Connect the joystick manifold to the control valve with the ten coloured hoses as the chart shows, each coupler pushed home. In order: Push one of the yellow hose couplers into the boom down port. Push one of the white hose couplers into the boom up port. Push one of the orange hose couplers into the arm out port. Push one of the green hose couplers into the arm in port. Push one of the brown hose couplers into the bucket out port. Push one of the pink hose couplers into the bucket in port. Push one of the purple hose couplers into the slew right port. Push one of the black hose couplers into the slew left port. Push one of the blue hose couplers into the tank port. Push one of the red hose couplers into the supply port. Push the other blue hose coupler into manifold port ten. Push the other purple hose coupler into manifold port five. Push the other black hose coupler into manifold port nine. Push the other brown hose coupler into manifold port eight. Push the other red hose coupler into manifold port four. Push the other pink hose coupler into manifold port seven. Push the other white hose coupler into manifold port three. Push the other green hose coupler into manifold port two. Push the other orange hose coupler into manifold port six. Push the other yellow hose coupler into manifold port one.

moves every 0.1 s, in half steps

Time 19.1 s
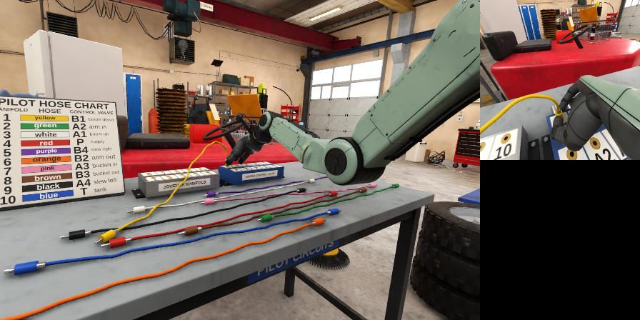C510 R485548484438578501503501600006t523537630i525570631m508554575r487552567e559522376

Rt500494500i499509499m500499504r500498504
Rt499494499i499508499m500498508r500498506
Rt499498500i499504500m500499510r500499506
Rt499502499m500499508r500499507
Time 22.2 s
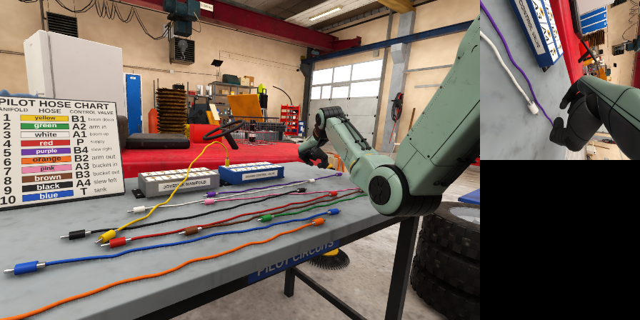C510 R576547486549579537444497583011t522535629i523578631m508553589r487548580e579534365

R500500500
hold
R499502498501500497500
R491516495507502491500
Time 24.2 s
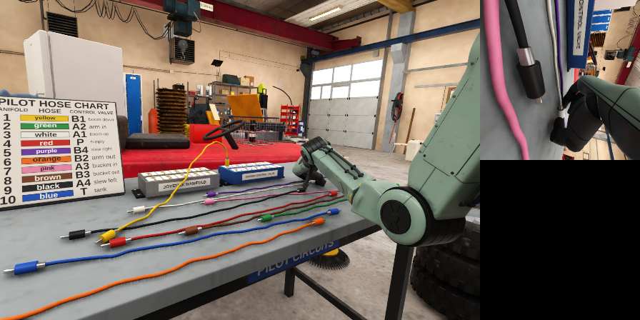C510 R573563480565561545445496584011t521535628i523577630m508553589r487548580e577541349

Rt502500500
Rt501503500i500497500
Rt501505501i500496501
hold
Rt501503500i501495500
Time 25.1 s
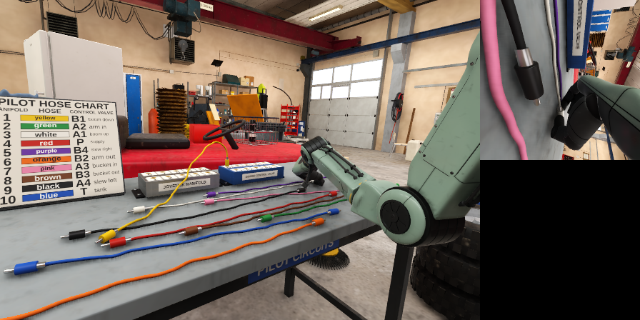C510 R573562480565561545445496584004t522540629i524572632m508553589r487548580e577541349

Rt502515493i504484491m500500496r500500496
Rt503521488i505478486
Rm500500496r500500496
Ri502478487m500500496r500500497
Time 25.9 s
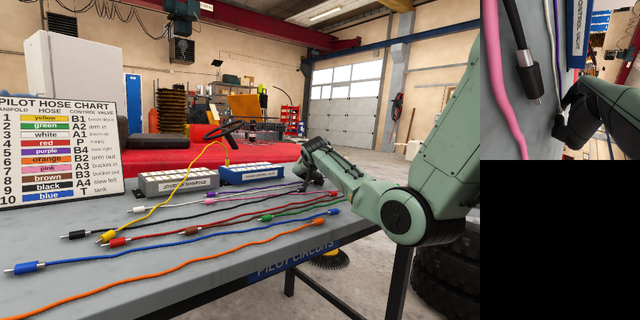C510 R573562480565561545445496584002t522541629i524570631m508553580r487549572e577541349

Rm500500497r500501497
hold
Rm500501498r500501498
Rm500501498r500501498
hold
R502502499
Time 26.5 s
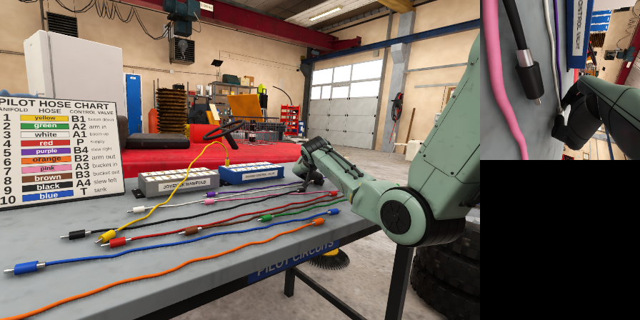C510 R573562480565561545445496584002t522541629i524570631m508554576r487551567e577541349

R502494499
R503480501
R501466502t503521488i505479487r500501500
R498462501t502517491i503482490m500501499r500501499
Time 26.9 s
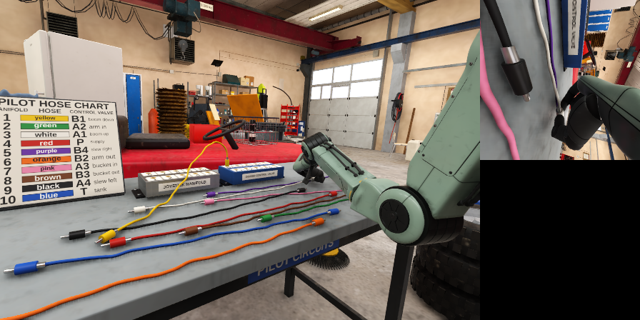C510 R573558480565562545445497584002t522541629i524570631m508554575r487551567e577541350

R500468500t502513494i503486493m500501498
R500478500t501511495i501488494m500500499
hold
Rt502511495m500499501r500500501
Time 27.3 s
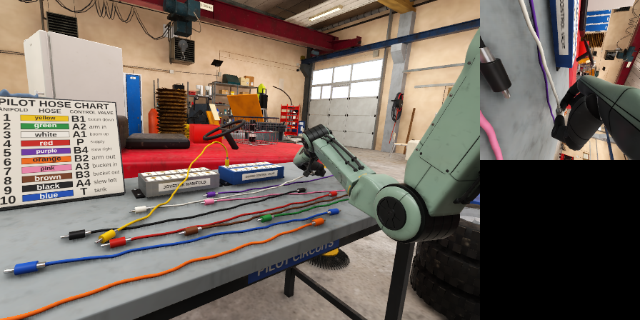C510 R573554480565562545445497584003t521540629i524569632m508554574r486552566e577540351

hold
hold
R484494498498502510500
R466486497494506522500
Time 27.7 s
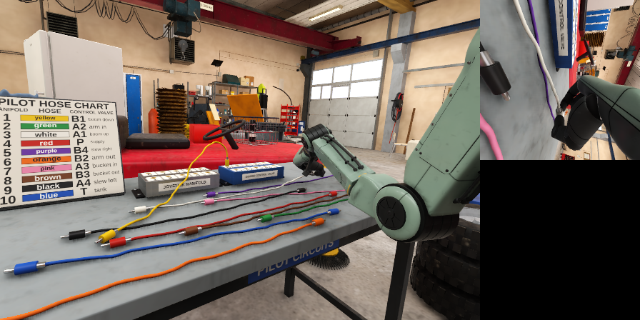C510 R572553480563564544446496584002t522540629i524569632m508554575r486552567e576540352

R441476494489510535500t502513494i503488493m500500501
R421470492484514550500t502511494
R404466488482518560500t502514493i503487492
R397464487480520565500t503516492i502485491
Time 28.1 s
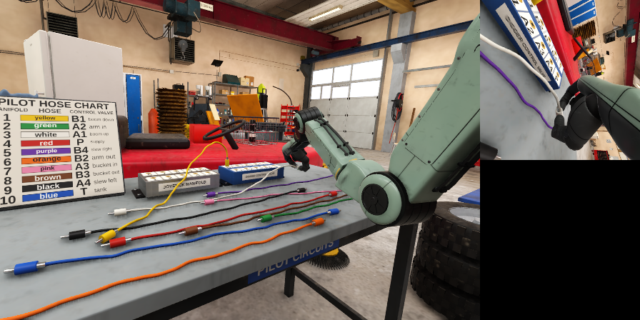C510 R554548478540586531458487590002t522540629i526569632m508554576r486552567e572536360

R393462489479520568500t503518491i502483490
R393464489479518569500t503520490i501481488
R395466488479520569500t504521488i500479486
R397470487479520569500t504523486i505478485
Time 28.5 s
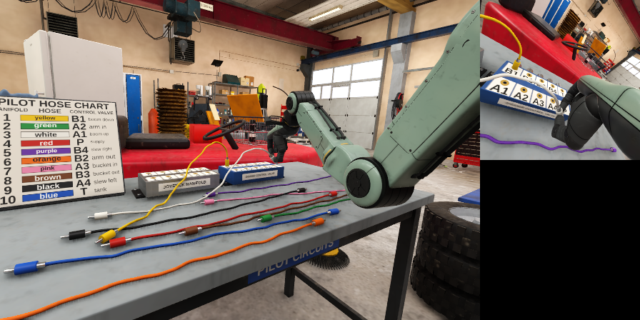C510 R528541474494599513480486597002t522541630i524569632m508554576r486552567e568531368

R397472487480518567500
R399476486480518567500
R410488488484516559500
R424506491487512547500
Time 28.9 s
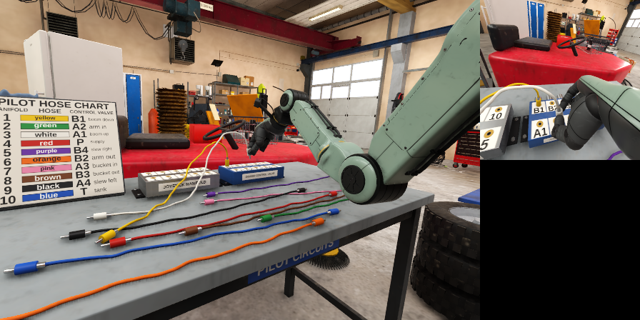C510 R504535471450586504499495600002t522541629i525569632m508554576r486552567e565530368

R446522495493508529500
R466534497497504514500
R482532499499502507500
R492522501t504521487i504479486
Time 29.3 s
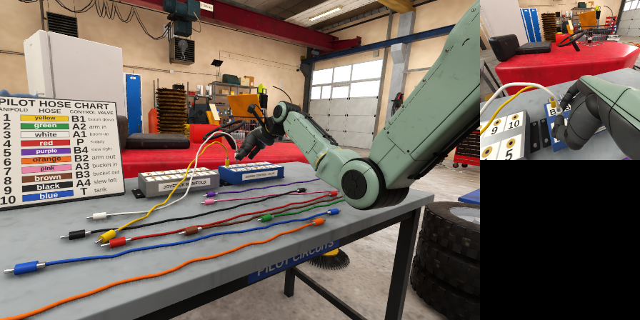C510 R495541470438578502503499600002t522541629i525569632m508554576r486552567e565532365

R498510501t503519489i503481488m500500499
R499504498t503515492i503485491m500501498r500500499
Rt502511494i501489493
R500500500m500501500
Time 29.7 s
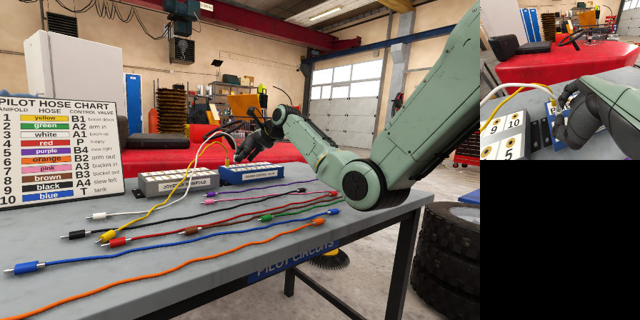C510 R494542470438578502503499600002t522541629i529569632m508555574r486552566e565532365

Rm500500501
hold
hold
hold
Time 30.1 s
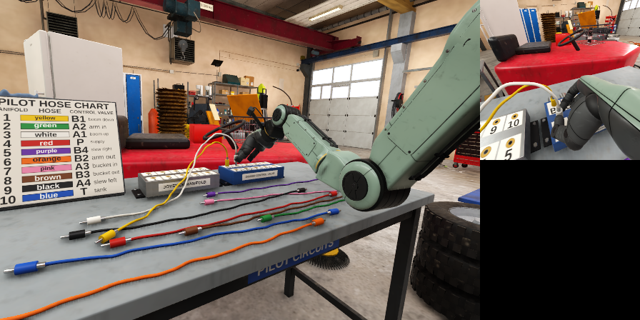C510 R494542470438578502503499600003t522540629i524569631m508555575r486552566e565532365

hold
hold
hold
R499506498
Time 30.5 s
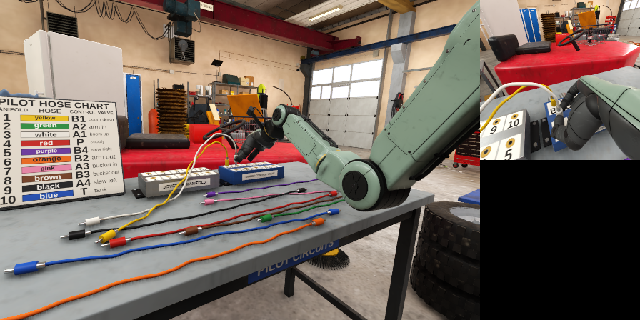C510 R494542470438578502503499600003t522540629i524569631m508555575r486552566e565532365

R501514497
R501520497
R501520497
R499516498
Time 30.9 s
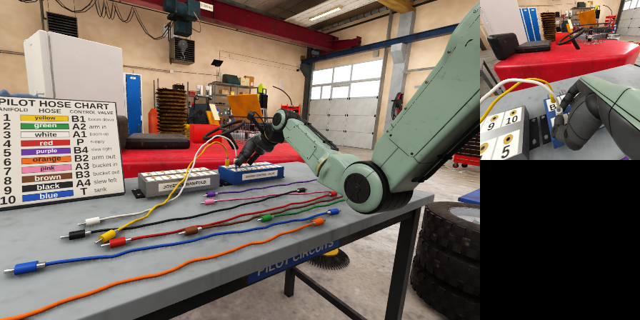C510 R494546470438578502503499600003t522540629i524569631m508555575r486552566e565533363

R500510500
Rt501514493i502487493r500500501
R499506498t501516492i503485492
Rt502518490i504483490
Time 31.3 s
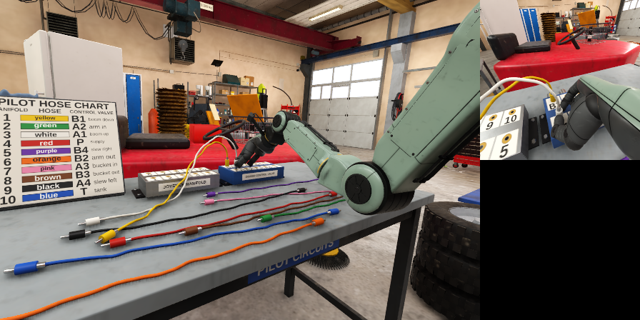C510 R495547470437578503503499600003t523540629i524569631m508555575r486552567e566533363

Rt502520489i504481489
R499506498t503523487i505478487
R499510498
R500514500i505478486
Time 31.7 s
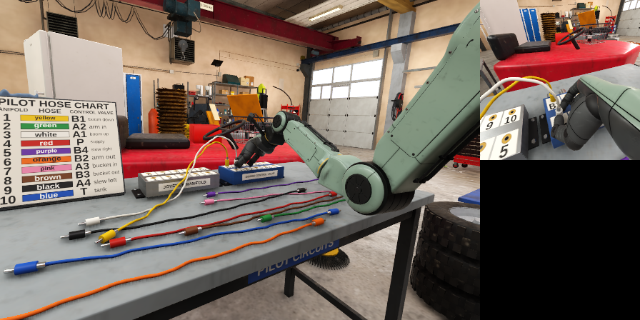C510 R495547470437578503503499600003t523540629i524569631m508555575r486552567e566533363

R500516500
R497518499
hold
R499512498
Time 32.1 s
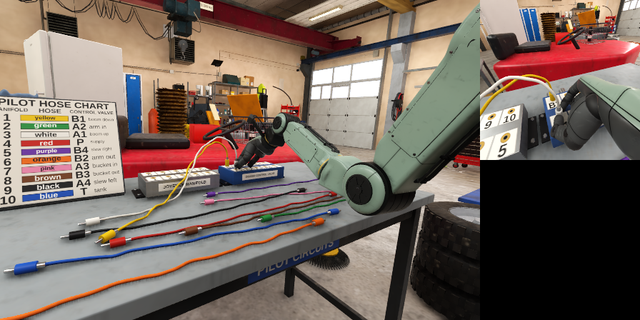C510 R495548470437578503503499600003t523540629i524569631m508555575r486552567e566533363

hold
hold
R497514499t502524486
R496518500
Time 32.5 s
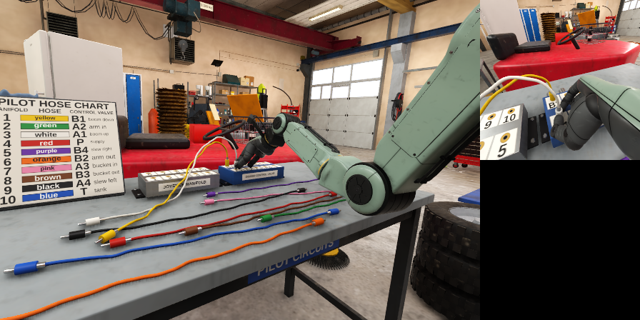C510 R495548470437578503503499600003t523540629i524569631m508555575r486552567e566533363

R496520500
R497524499
R497526499
R496528500
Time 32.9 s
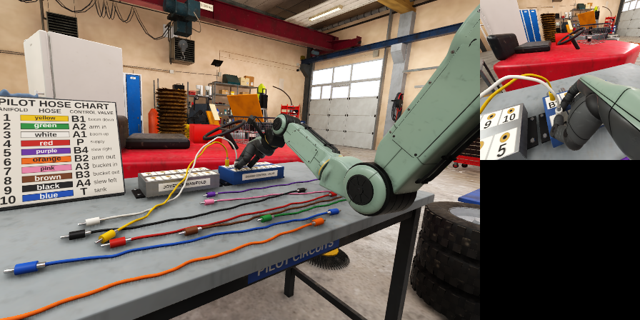C510 R495549470437578503503498600003t524540629i524569631m508555575r486552567e566533363

R496530500
R496528500t502525486i505477485
hold
hold
R496516500
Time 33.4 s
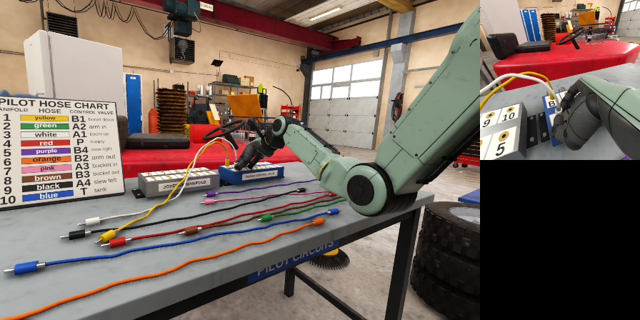C510 R495550470437578504503498600003t524540629i525569631m508555575r486552567e566533362

R497508499
R498500501
R498494501
R498492501
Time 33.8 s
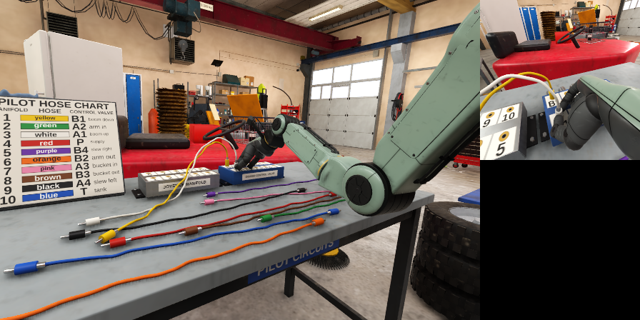C510 R495550470438578502503499600003t523540629i524569631m508555575r486552567e566533363

hold
hold
hold
Rt501516492i503485492
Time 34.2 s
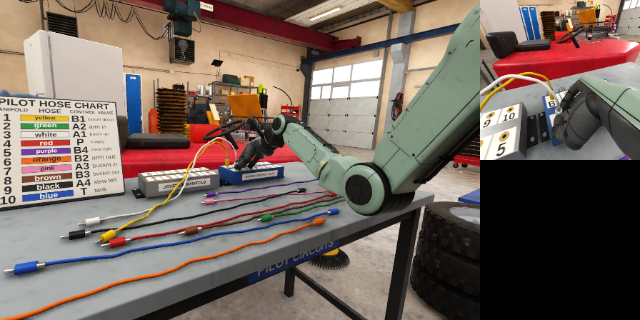C510 R495549470438578502503500600003t523540629i524569631m508555575r486552567e566533363

Rt500503499i500497499
Rt500499500i499500500
Ri499501500
Rt501499499i500501499
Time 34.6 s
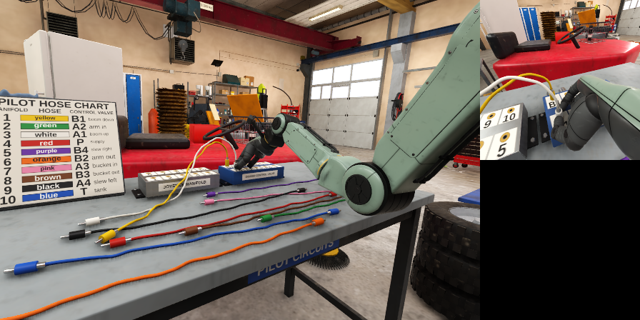C510 R494549470438578502503499600005t522538630i524570632m508555575r486552567e566533363

Rt501499499i500501499
Rt501496499i499505499
Rt501493501i499509499m500499506r500498505
Rt500495500i499507500m500497509r500498506
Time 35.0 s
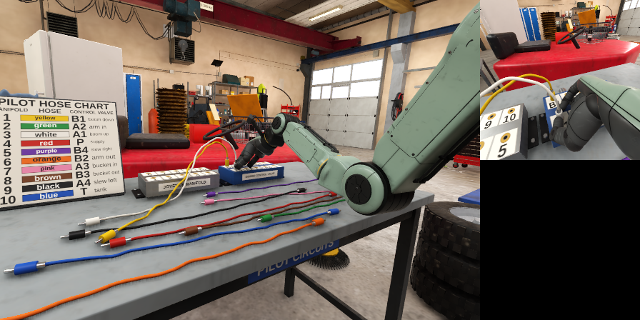C510 R494548470438578503503499600011t523534629i524575631m508554576r487552568e566533363

Rt499500500m500499510r500499506
Rt499503499m500499508r500499506
Ri500499499m500500505r500499506
Rm500500503r500498505
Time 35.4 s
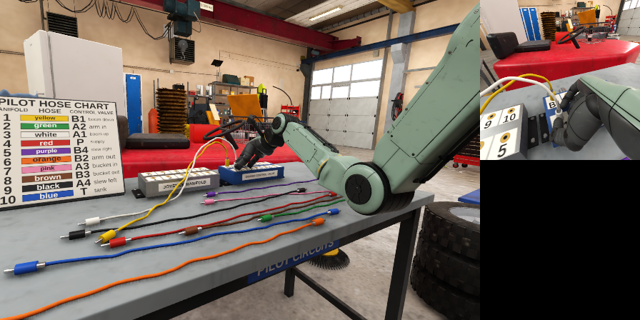C510 R494549470438578502503499600012t522534629i523578631m508552588r487549577e566533363

Ri500499500
hold
Rm500500501
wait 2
R506494500
R514488498
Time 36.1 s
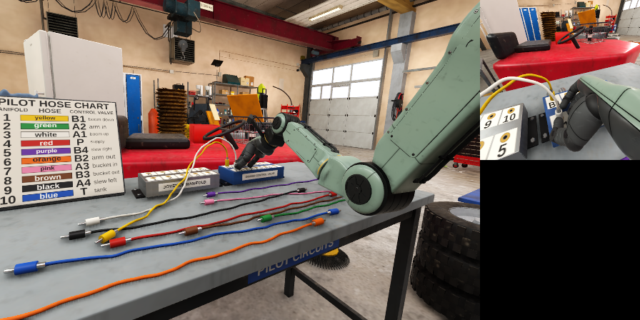C510 R495548470438578503503499600011t522535629i523577631m508552590r487548579e566533363

R530478494501500497500
R544468486501500493500
R554466464502496484500
R558474443504494472500
